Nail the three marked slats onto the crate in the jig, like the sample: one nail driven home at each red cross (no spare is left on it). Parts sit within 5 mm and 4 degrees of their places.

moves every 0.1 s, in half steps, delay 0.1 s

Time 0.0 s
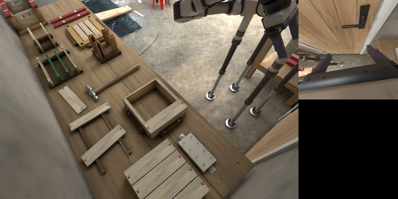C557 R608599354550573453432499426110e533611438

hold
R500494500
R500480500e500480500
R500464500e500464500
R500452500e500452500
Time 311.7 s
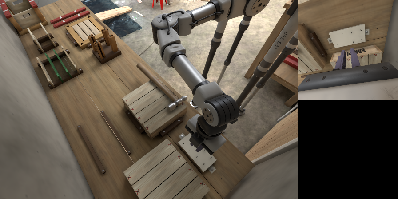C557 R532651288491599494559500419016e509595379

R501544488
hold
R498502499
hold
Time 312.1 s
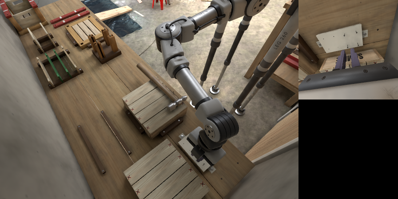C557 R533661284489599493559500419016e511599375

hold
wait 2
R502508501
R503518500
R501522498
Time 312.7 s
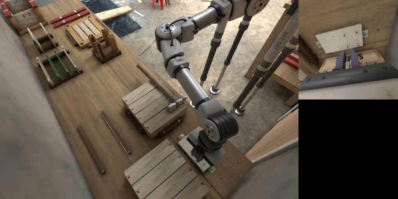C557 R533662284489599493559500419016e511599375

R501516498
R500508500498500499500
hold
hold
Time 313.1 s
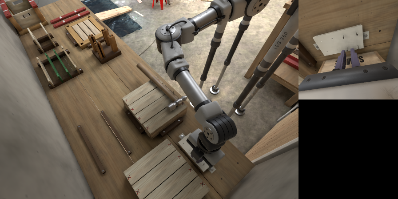C557 R533665284490599492559500419016e511601375

R501500498500500500484
hold
hold
hold
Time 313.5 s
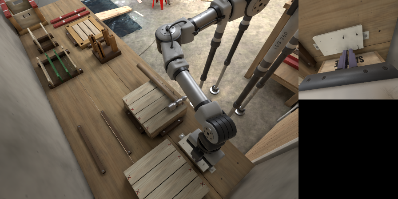C557 R533665284490599492559500419003e511601375

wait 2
R500482500
R500460500e497488500
R500432500
R499414504
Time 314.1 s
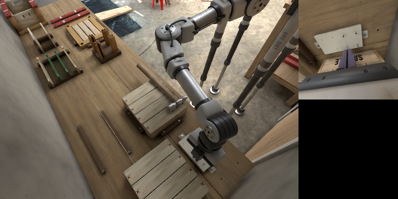C557 R533661284490599492559499419003e511599375

R494404518
R489410536501500498500
R479438564502500497500
R470470587505500496500e470492579
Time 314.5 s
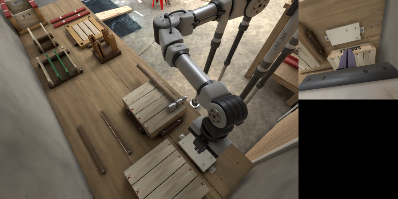C557 R532643287490599492559499419003e509591379

R466492601504500495500e471510595
R466498606504500495500
R467500604504500495500
R465502603505500496500
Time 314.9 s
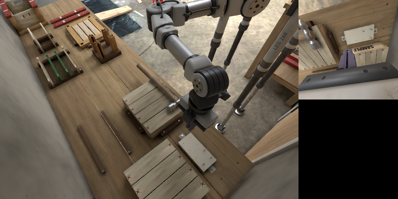C557 R526639307493600494559499419003e503590397

R465502603505500496500
R467502604504500495500
R467500604504500495500e507514603
R465500603504500495500
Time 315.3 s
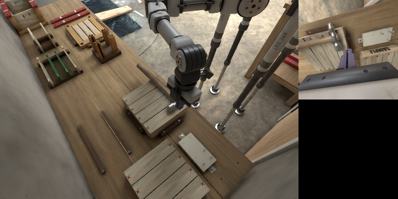C557 R519639328496600496559499420003e501591419

R465502603504500495500
R465502603
R466508601504500498500
R468520593505500496500
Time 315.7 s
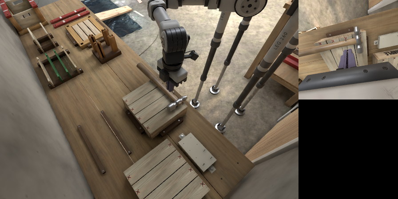C557 R511639349498600497559499420003e505594441

R476540561
R485550528e515532528
R493536507
R497516500
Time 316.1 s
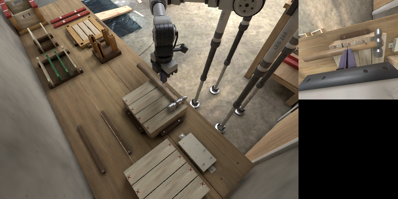C557 R506646362500600499559499419003e510598453

hold
hold
hold
hold
hold
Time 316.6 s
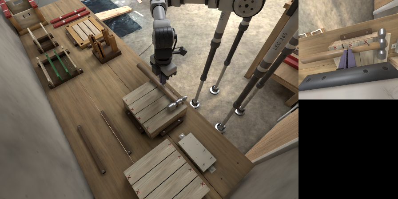C557 R506648362500600500559500419003e511599453

R502502494501500496500
R502506487501502491500
R502508484503502490500
R502508487501500491500
R501506491502500494500
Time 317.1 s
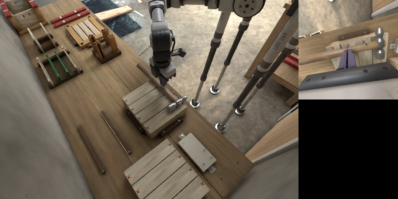C557 R506649360505600501559498419003e510600451

R501506496
R500506500
R499506502
hold
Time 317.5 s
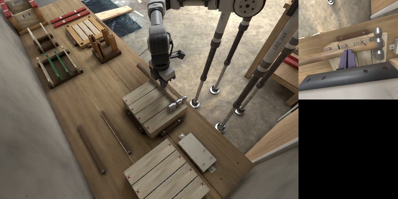C557 R506650359508600501558497419003e509600449

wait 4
R500500500
R498498499
hold
hold
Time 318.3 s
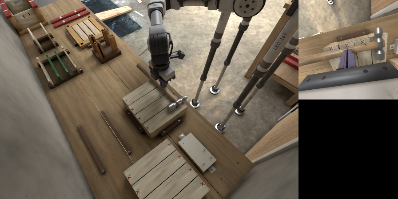C557 R506650359508600501558497419003e509600449

R500500500
R500502500
hold
R500504500
hold
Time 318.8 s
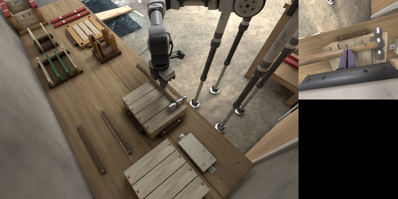C557 R506650359507600501558497419003e509600449

hold
hold
R500502500
R500502500500500500511
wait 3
R500500500
hold
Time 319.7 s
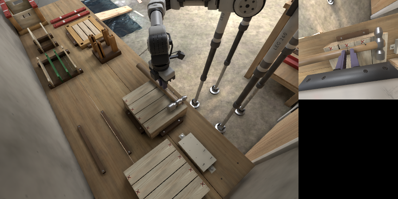C557 R506650359508600501558497419014e509601449

hold
hold
R500488500
R500476500499500502487
R498476499499498509500
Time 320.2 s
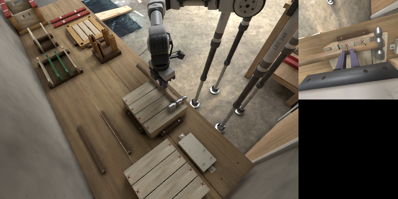C557 R506649359507600501558497419014e509600449

R497486498498498513500
R497494498497500510500
R498498499499500504500
hold
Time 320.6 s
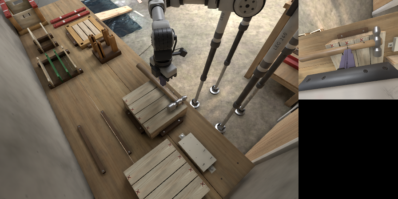C557 R506646359501600500559500419000e509597450

hold
hold
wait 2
R508508503
R514518508
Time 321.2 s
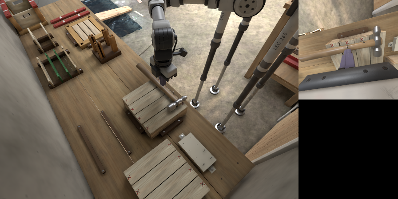C557 R506646359500600500559500419000e509597449

R513520507
R505514504
R502508501
R505508504
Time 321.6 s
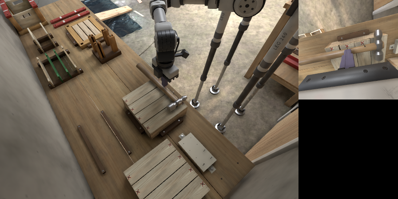C557 R508649360500600500559500419000e509599451

R506508505
R505508506
hold
hold
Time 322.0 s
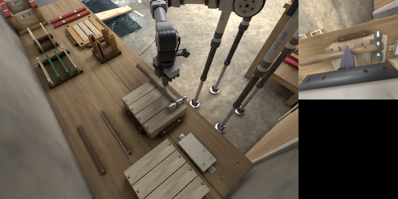C557 R508649361500600500559500419000e510599451

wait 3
R500512500
R500518500501500498500
R500524500
R500528500
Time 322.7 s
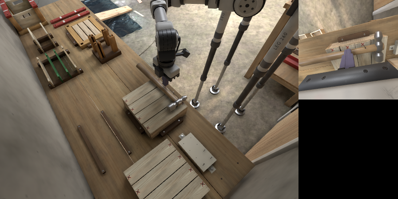C557 R508649361500600500559500419000e510599452

R499532502502500497500
R500534503
hold
hold
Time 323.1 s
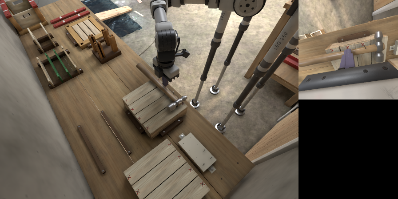C557 R508649361501600500559500419000e510599451

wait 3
R499532502
R499534502
R500536500
hold
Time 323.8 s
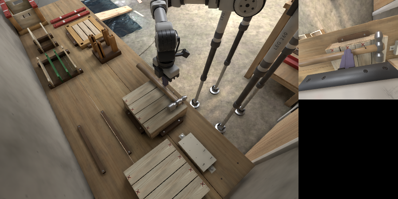C557 R508649361501600500559499419000e510599451

hold
hold
hold
hold
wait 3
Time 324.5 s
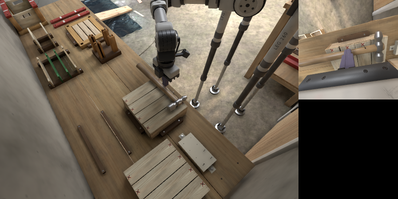C557 R508649361501600500559500419000e510599451

hold
hold
hold
R500536503
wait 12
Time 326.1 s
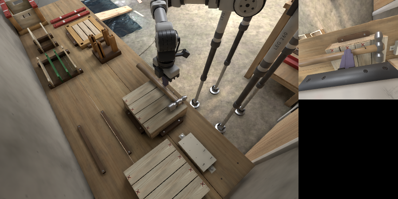C557 R509649361501600500559500419000e510599451

hold
hold
hold
hold
hold
hold
hold
R499536502
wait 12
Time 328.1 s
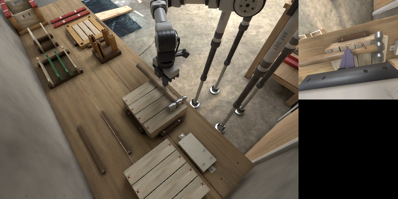C557 R508649361501600500559500419000e510599451

R500526500
R500516500501500498500
R500510500500500500500
R500504500499500502500
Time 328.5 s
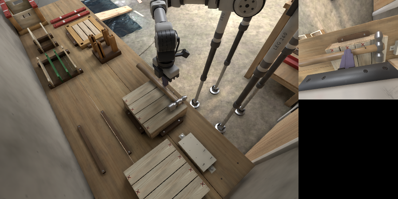C557 R508649361501600500559500419000e510599451

R500504500
R500504500
hold
hold
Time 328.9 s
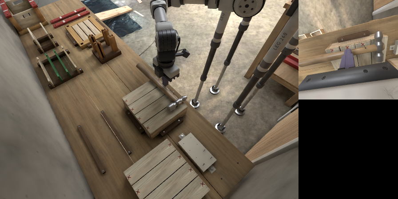C557 R508649361500600500559500419000e510599452

hold
R500496500
R498490499e500504497
R492484494e497500490
R487484491e494490488
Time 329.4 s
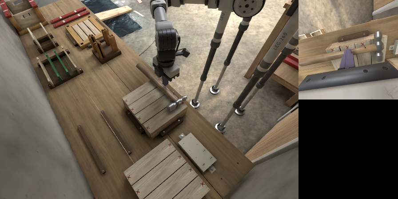C557 R508648361500600500559500419000e510599452

R489488492e494488491
Re498498496
hold
hold
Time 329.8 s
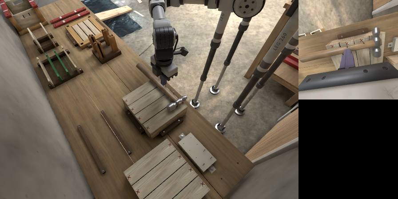C557 R506645359500600500559500419000e509597450

hold
hold
hold
R516496467499500502516
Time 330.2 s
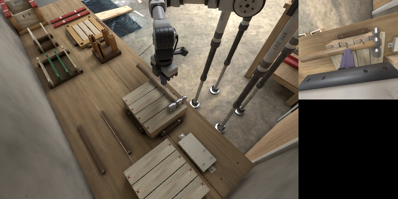C557 R506646359501600500559500419000e509598450

R532492435498500503500
R544492408496500505500
R547498401496500505500
R551500399496500505500e477498395
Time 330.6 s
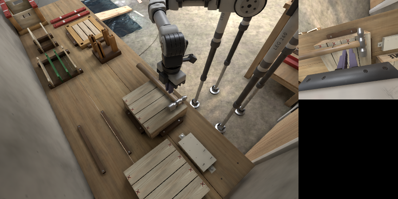C557 R513644346498600498559500419015e505596440

R551500399e483500390
R552500397498500503500e489496391
R549500397496500505500e497494392
R549500397496500505500e505498390
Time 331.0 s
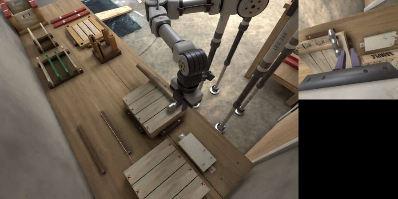C557 R524644325495600497559500419016e502595417

R549502397496500505500
R551506399495500504500
R548514402495500504500
R543538413495500504500
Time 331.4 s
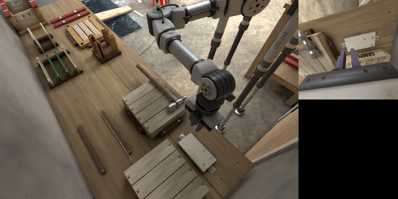C557 R534645304492600495559500419016e504594394

R534564429
R522576452498500503500
R513566472
R505542489
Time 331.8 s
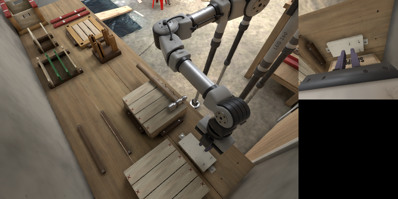C557 R541657291490599493559500419016e509598379

hold
R500502500
hold
hold
hold
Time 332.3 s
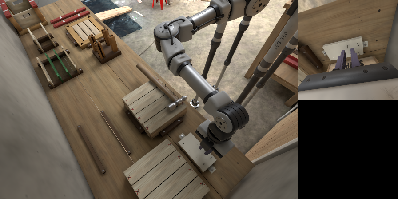C557 R541661290490599493559500419016e510600378

hold
R500510500
R501518498500498500500e502518501
R501520498e502518501
R501516498
hold
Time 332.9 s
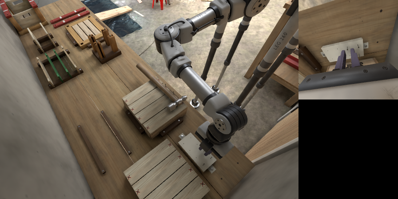C557 R541664290490599493560500420016e510603378

R500504500
hold
R500502500500500500484
R500500500
hold
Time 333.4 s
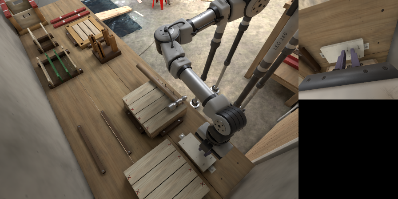C557 R541665290490599493560500420016e510603378

hold
hold
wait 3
R500482500
R500458500
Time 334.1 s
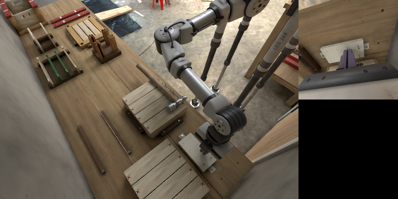C557 R541665290490599493560500420003e510603378

R500430500
R499414502
R491406516
R483412534501500498500
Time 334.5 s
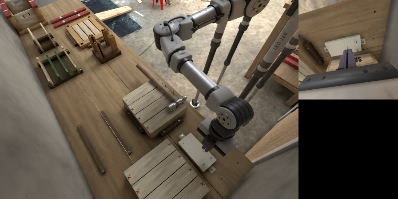C557 R541652290490599492560500420003e509597378

R470438562e477482560
R459468584502500497500
R451492595504500495500
R450498597505500496500
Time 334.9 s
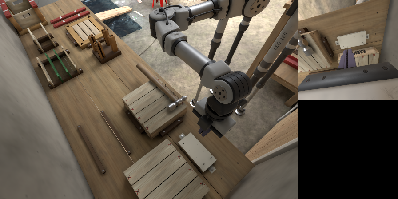C557 R536639301491599493560499420003e505592389

R452502598505500496500
R453502597
R450502597504500495500e497514606
R451500598e504514604
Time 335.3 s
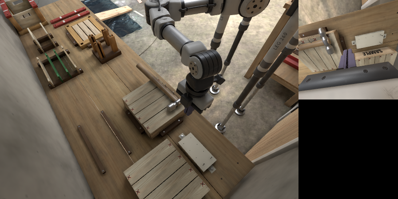C557 R525639321493600495560500420003e501592410

R451500598504502495500
R452500598
R450498597504500498500
R453500597505500496500e526486598
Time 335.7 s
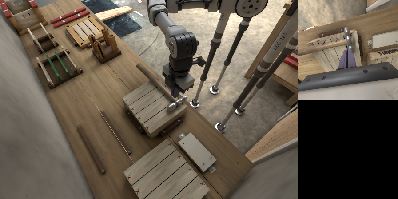C557 R515639341496600496559499419003e503595432

R451502595504500495500
R450502597502500497500
R451510595502500497500e539488582
R455520586504500498500e537492571
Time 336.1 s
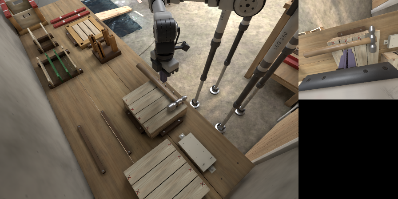C557 R505639361499600498559499420003e510593452

R466538557504500498500
R481550526
R490538507
R496514502
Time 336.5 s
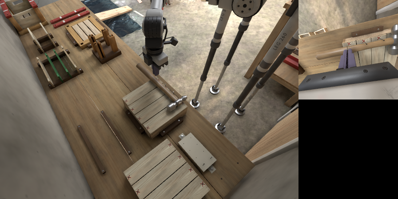C557 R498646373501600500560500420003e515595462

hold
R501500498
hold
hold
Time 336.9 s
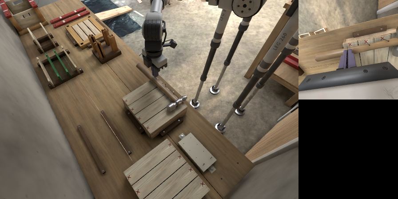C557 R497648374500600500559500420003e515595463

hold
R503506490500500493500
R504512481502500487500
R503512482504500488500
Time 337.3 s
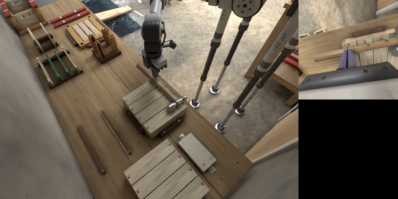C557 R498648372503600500559498420003e515596462

R500508493
R500504500
R499504502
hold
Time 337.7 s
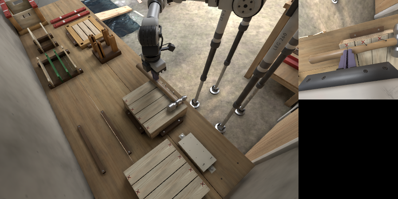C557 R498650371507600502559497420003e513597459

R500502500
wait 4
R500500500500500500511
hold
hold
